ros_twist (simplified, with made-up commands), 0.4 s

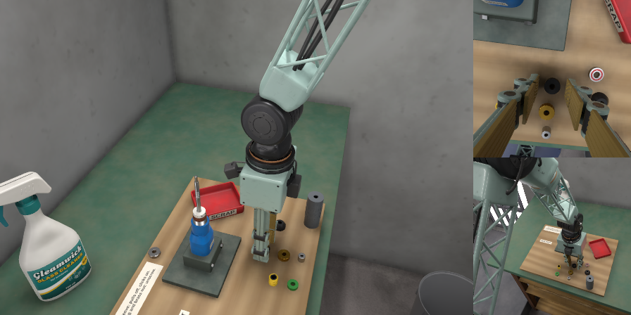R 676 -88 48, 0 0 -100, 0 -100 0, 44. Camera 555 454 727, 25 -74 -62, -95 -32 0

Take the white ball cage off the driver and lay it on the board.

twist: {linear: {x: 0.010, y: 0.017, z: 0.142}, angular: {x: 0.00, y: 0.00, z: 0.00}}
gripper: {position: 0.048}
